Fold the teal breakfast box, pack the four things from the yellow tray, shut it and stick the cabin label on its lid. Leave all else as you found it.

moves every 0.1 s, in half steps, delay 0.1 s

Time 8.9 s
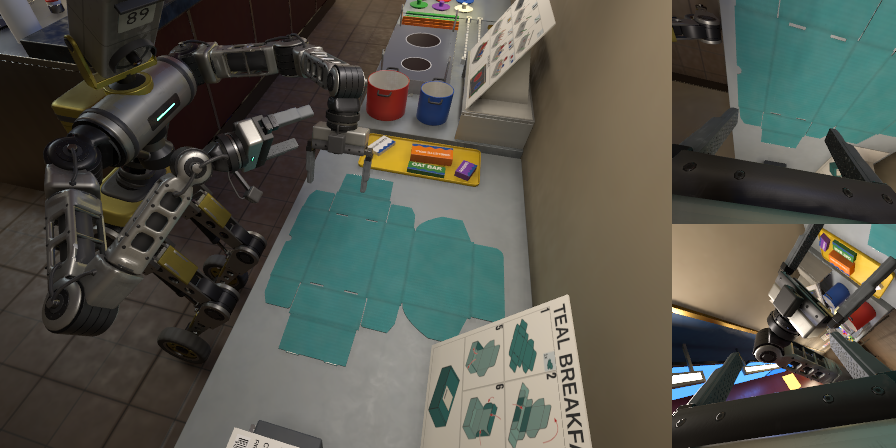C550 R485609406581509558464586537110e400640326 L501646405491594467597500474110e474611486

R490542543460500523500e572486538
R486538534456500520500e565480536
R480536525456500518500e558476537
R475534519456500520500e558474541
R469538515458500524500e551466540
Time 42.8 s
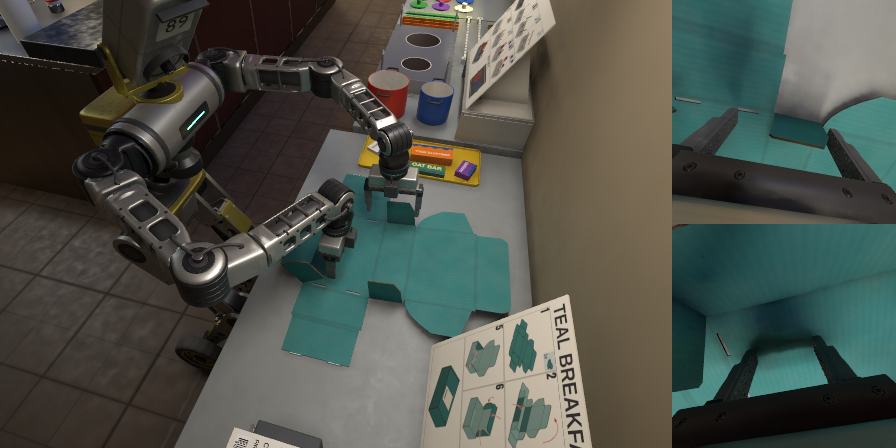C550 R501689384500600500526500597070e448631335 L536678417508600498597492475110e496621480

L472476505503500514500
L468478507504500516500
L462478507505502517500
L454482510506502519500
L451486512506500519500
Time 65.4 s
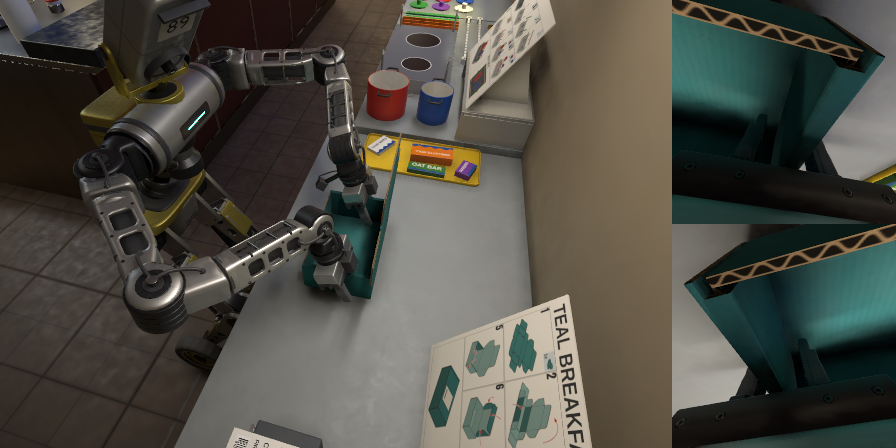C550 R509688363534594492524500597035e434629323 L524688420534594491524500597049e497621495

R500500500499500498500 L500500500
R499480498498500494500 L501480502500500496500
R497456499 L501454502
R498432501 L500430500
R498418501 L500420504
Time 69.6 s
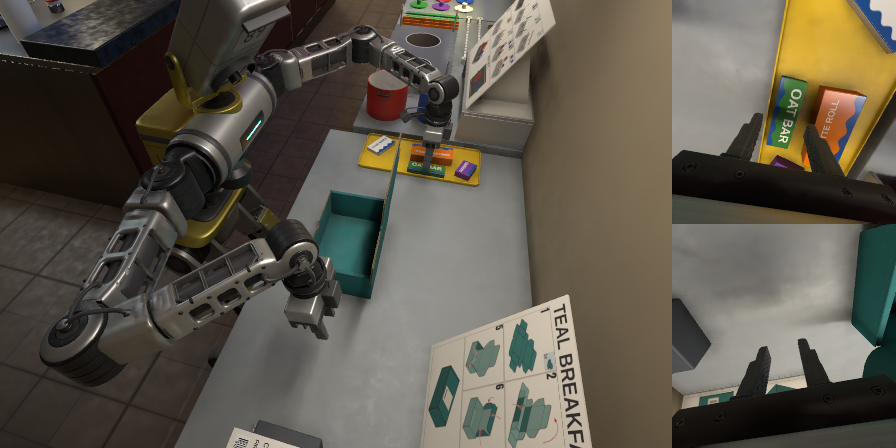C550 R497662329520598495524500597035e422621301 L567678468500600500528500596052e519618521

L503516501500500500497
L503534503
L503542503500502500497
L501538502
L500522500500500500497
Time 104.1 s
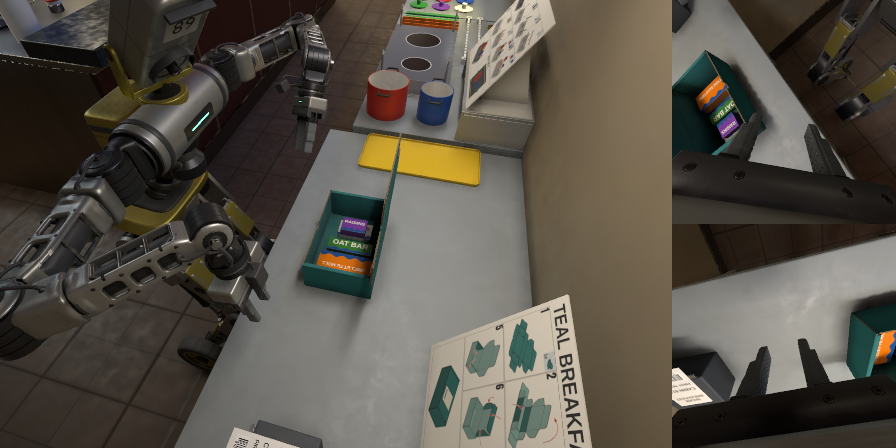C550 R466662337520598495524500597035e390621309 L480653445482582445456543579056e475619545

L578488507479478522500
L578488505479476522500
L580488504479476524500
L580488504479478524500
L580488504480478521500
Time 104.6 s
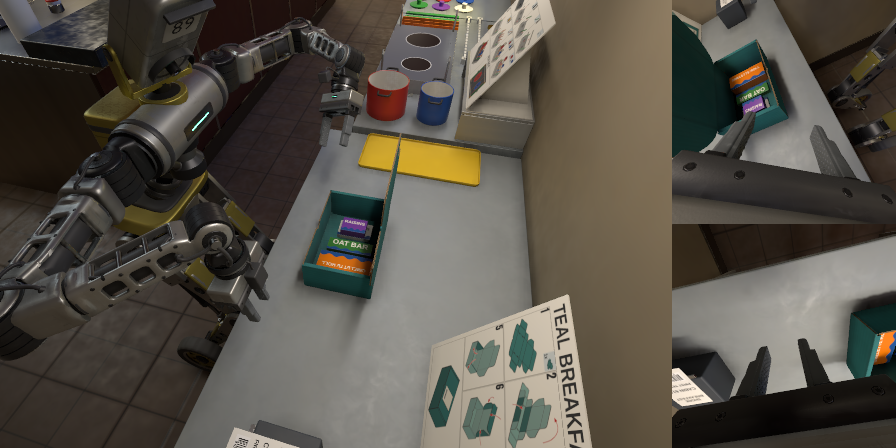C550 R466662338520598495524500597035e390621309 L501650447480565427432544558070e473623547

R504500505 L580488504480476521500
R527500530 L580488504479476524500
R554502558499500498500 L577490503479478524500e515508485
R568502572 L575492498479478522500
R568502572498500496500 L572490492479476522500
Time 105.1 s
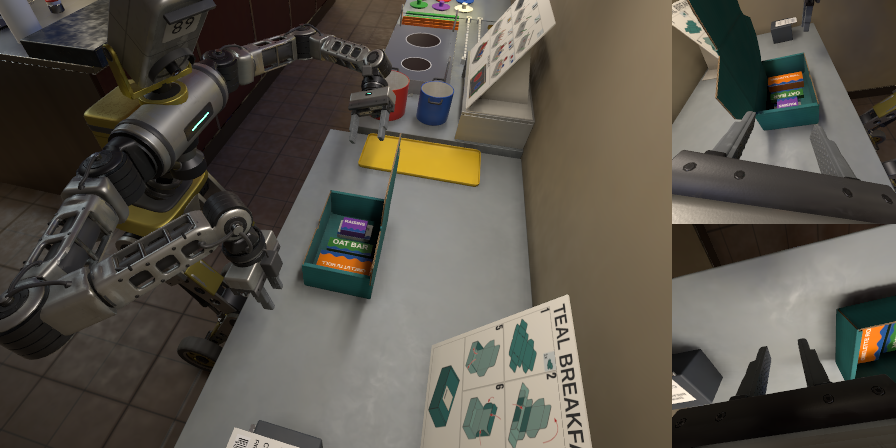C550 R473662346521598495524500597035e399620309 L522647448485546412413537534070e476627545

R568500572 L568492487479476524500
R566502572 L565494484481476523500e520528475
R561510566501500497500 L564496482480478521500e515538474
R550522553 L564496482479476522500e518546469
R531540533 L563494479479476522500e515544468
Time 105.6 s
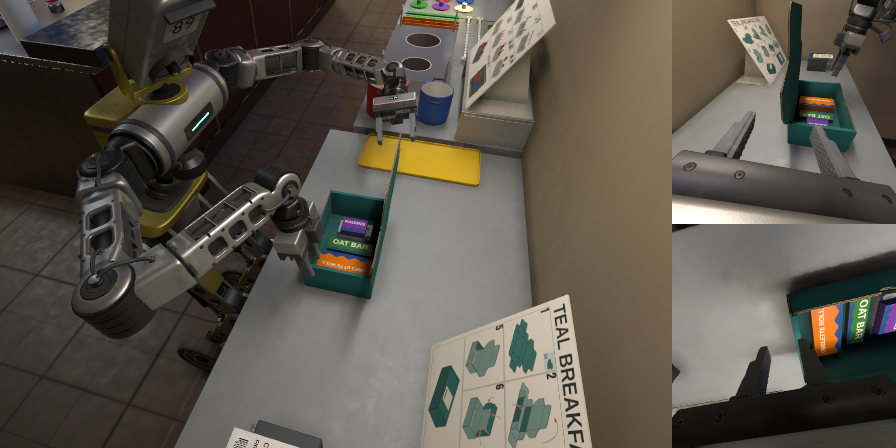C550 R492664365523597494524500597035e428619317 L542644444499524403402519506070e482636536

R512552513 L561496475479476524500e515544463
R503560501 L560496471479478524500e515546457
R500556500 L555498471480478521500e513542458
R500536500499498498500 L534498482488486513500e506526474
Le501508493
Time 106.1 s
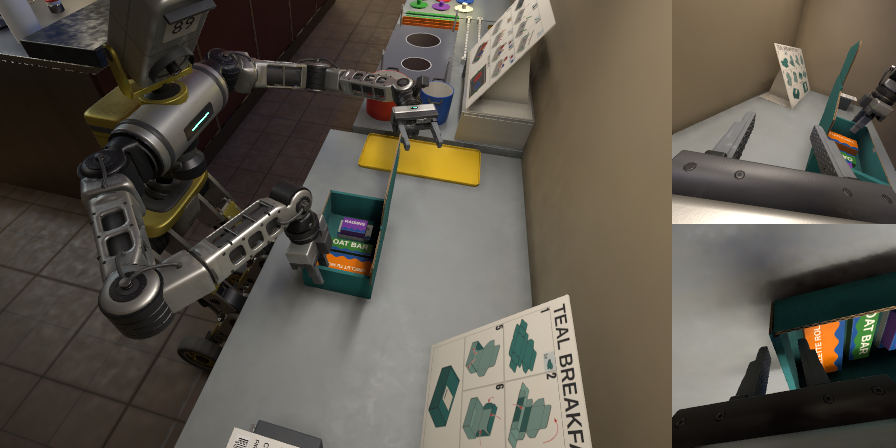C550 R493677367523597494524500597035e430623318 L555644437513509401401500487070e485645528

hold
L500500500
hold
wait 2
R500498500 L501500497
hold
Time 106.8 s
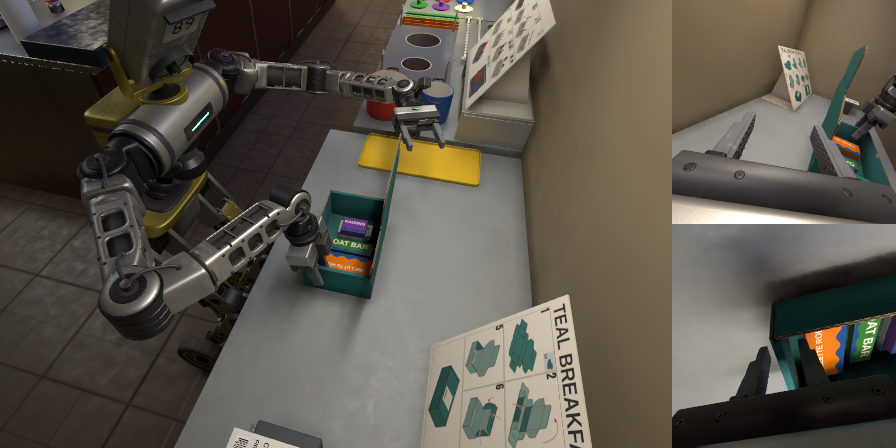C550 R493678367524597494523500597035e430624318 L556644437514509401401499486070e486646526

hold
hold
R499500498500502500464 L493500477e502512488
L485500452e504518479
L474500448500504500500e505514481
L465498462499508498500e501506493
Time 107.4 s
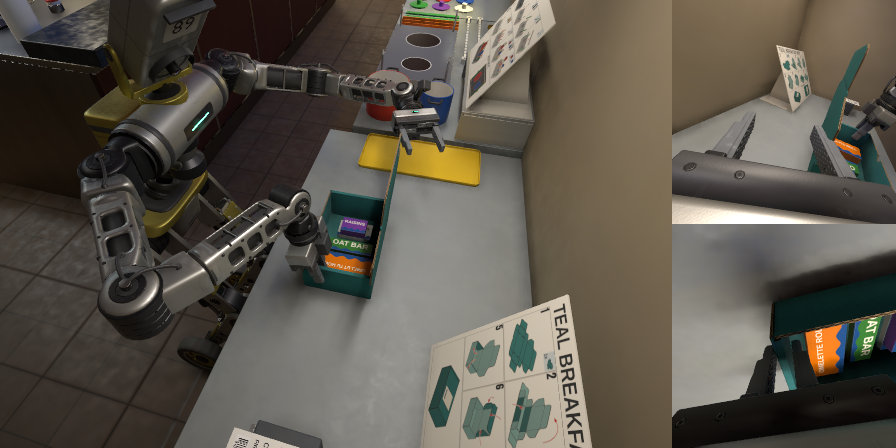C550 R493678367524597494524500597009e430624318 L554644430514509401401500486070e486649523

L454500482500512500500
L447500498500516500500
L444500499500520500500
L443500493500520500500
L444498484500520500500
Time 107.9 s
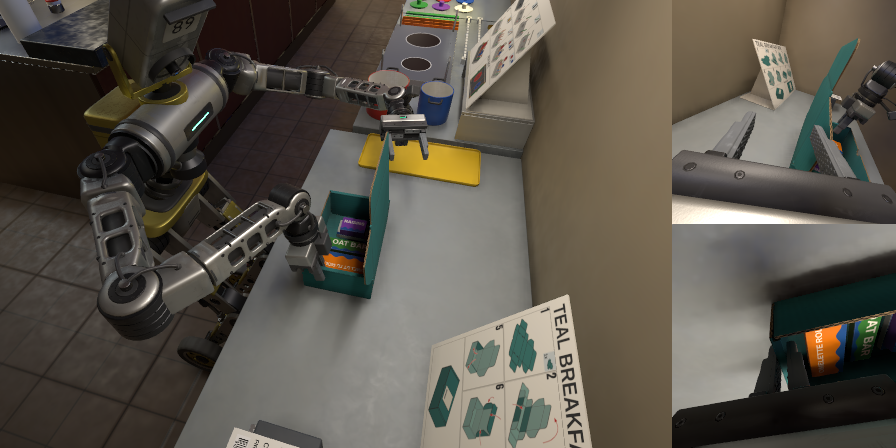C550 R493678367524597494523500597009e430624318 L541644427500509400400500500069e484650526

L446500474500520500500
L454500462498520501500
L464500454498520501500
L475496450501518502500
L485494448501514502500
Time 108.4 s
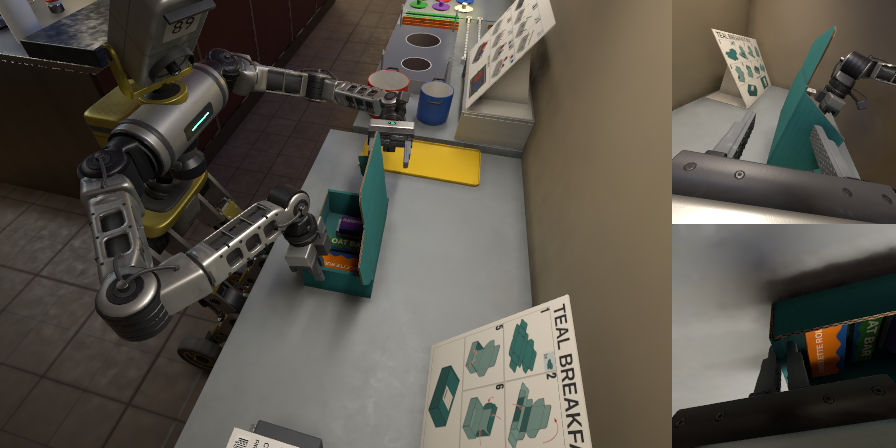C550 R493677367524597495523499597009e429624318 L530644420484509402401500516069e486651522

L493492447498510501500
L500492446498508501500e520490453
L505488448500504500500
L507486454
L505490470
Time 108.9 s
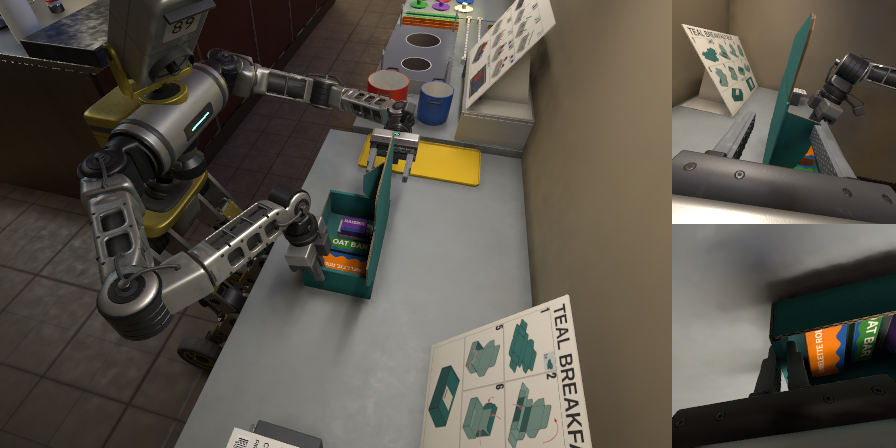C550 R493678367524597494525500597009e430624318 L529641406475508404403500525070e492649508

hold
hold
hold
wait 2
L503502501
hold
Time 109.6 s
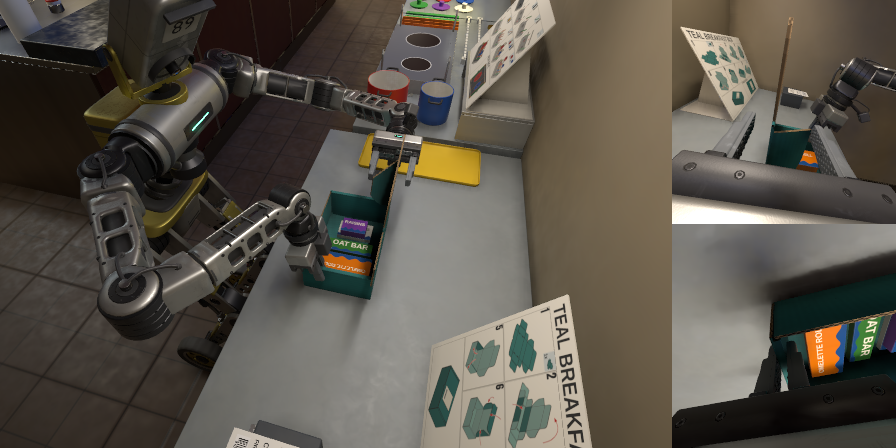C550 R493678367524597494525500597009e430624318 L529640403475509403403500525070e493648507

hold
hold
R500502500500500500515 L505500496500500500460
L508500493500500500460
L504500494500500500460
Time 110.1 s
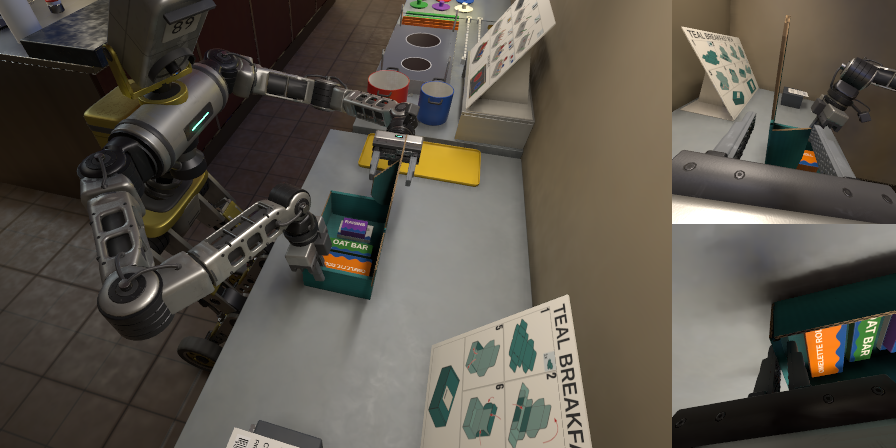C550 R493678367524597494525500597023e430624318 L530641403475508403403500525055e493648506

R500494500 L501500497500500500490
R500464500 L500500500500500500490
R502432495504500498500e496470500 L500500500500498500490
R512428476514500498500e473472487 L500500500500498500490
R520442455524498496500 L500500500500500500490
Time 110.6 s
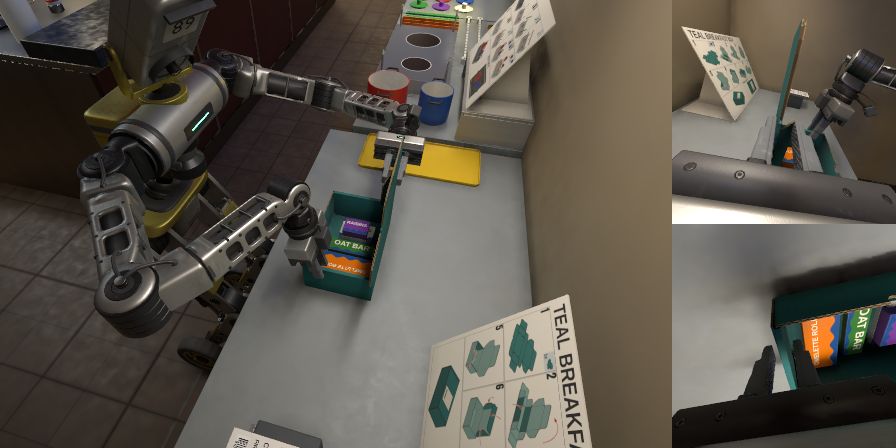C550 R494668366524597496524498597024e428620317 L531641403476508403403500524020e493648505

R527458444530498494500
R530468440534500493500 L500500500500500500491
R529474438536500494500 L500500500500500500495
R529476438536498494500 L500500500500500500494
R531474440534498495500 L499500498500500500495
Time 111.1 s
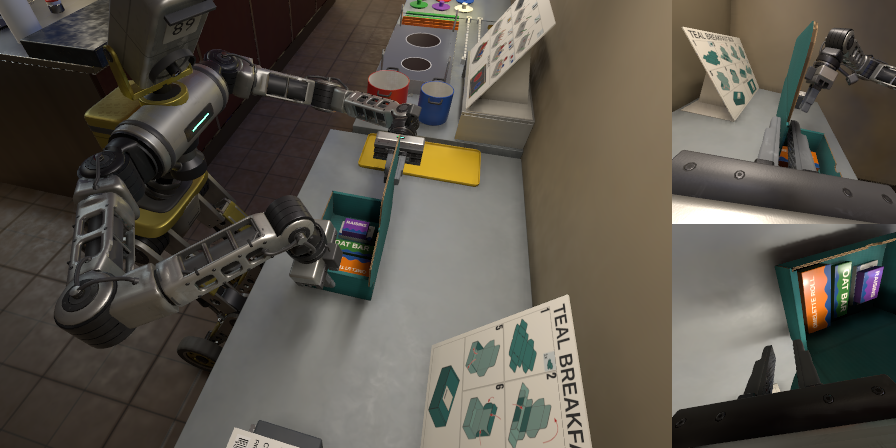C550 R500659352528593522523471593024e419621313 L531641403475508403403500525011e493648505

R533470443534500493500
R538468456536498492500
R545466467536498494500 L502500499
R553464481534498495500
R557464492532500493500
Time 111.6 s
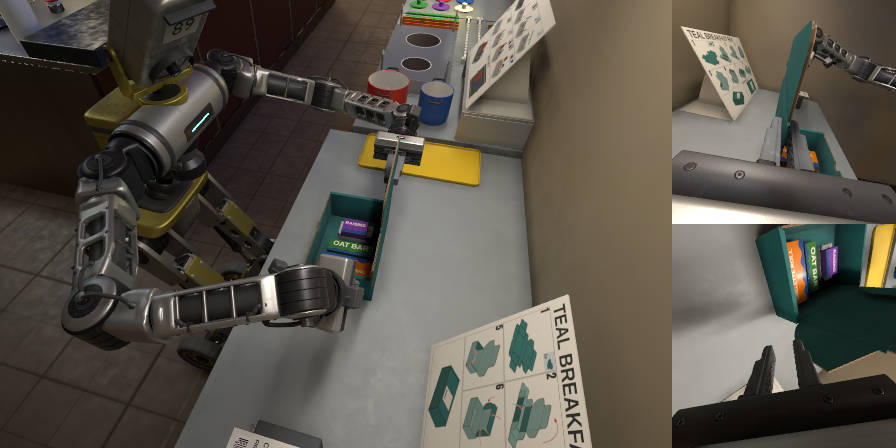C550 R510651339532579552519441578024e422624314 L531641403475508404403500525008e493648505

R557470511528500495500
R550480533524500495500e544496523
R535496555514500497500e521500513
R521506561e509508505
R508510542
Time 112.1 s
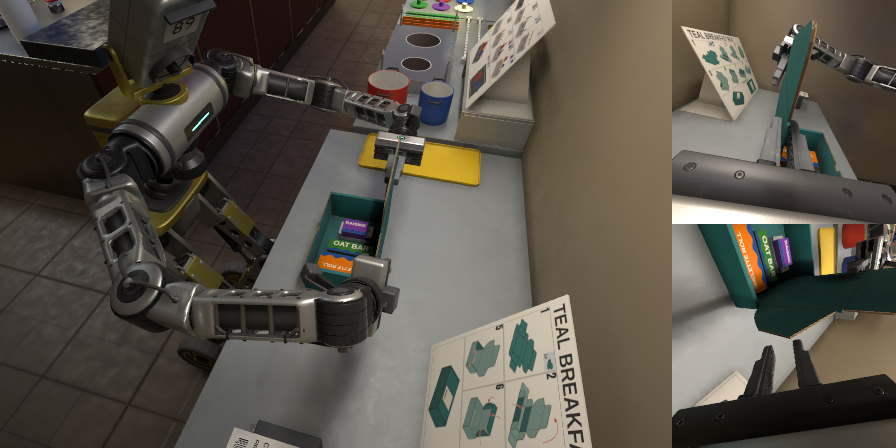C550 R523645347535563569515423562024e435625321 L531641403475508404403499525008e493648505

hold
R500500500
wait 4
L500498500
hold
hold
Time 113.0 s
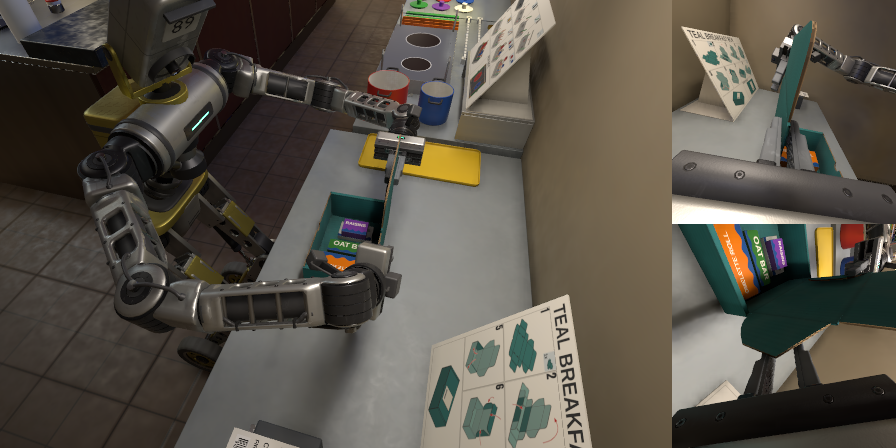C550 R524645350535563569515423562024e435625321 L531641403475508404403499525008e493648505

R477500503500500500476
R455500507500498500500
R449500517
R456504524 L502500499500498500500
R462504535
